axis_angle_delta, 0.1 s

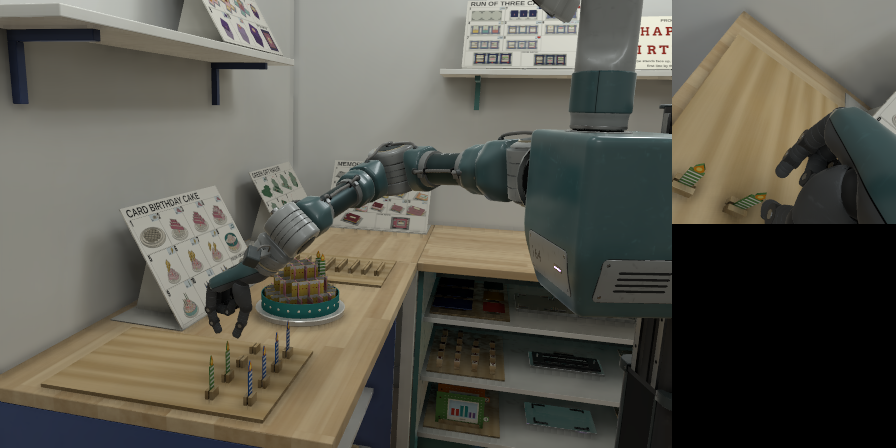R 573 -228 108, 6 -2 -100, 93 -36 7, 11, tips 15 29 125, 16 65 125, 7 44 74, -10 41 66, -21 39 60. Base. Camera 395 751 504, -1 -98 -20, -100 1 2

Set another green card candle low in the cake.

position: -0.1 0.1 -1.5; gripper: 0.2; thumb: 0.0 0.6 0.0; index: 0.0 -0.5 0.0; ring: 0.0 0.0 0.0; little: 0.0 0.0 0.0
base: 0.0 0.0 0.0
